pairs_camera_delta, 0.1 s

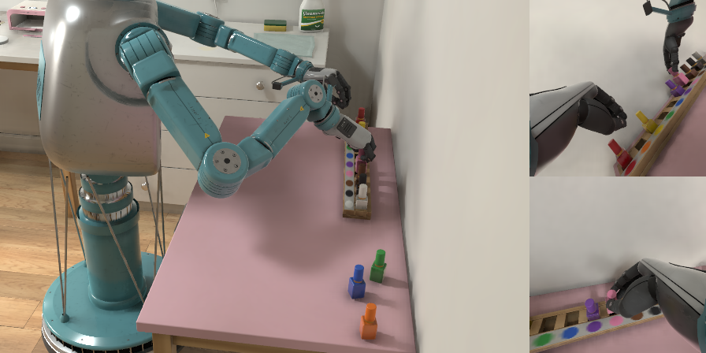R 237 -63 1525, 28 42 86, 76 45 -47, 12, tips 15 33 124, 21 60 125, 4 59 125. L 217 -203 1736, 55 84 0, -59 38 71, 0, tips 14 -43 124, 21 -53 125, 4 -49 125. Base. Camera 1560, 3 -86 -51

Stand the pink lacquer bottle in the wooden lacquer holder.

R: position x=-1 y=+1 z=+1 rotation rx=-3.1 ry=+1.5 rz=-0.1 grip=-12 thumb thumb_x=+1 thumb_y=+9 thumb_z=-3 index index_x=+0 index_y=-8 index_z=-3 middle middle_x=+0 middle_y=-2 middle_z=-1 | L: position x=+0 y=+0 z=+0 thumb thumb_x=-1 thumb_y=-2 thumb_z=-1 index index_x=-1 index_y=+2 index_z=-1 middle middle_x=+0 middle_y=+1 middle_z=+0 | base forward=+0 left=+0 turn_left=+0.0
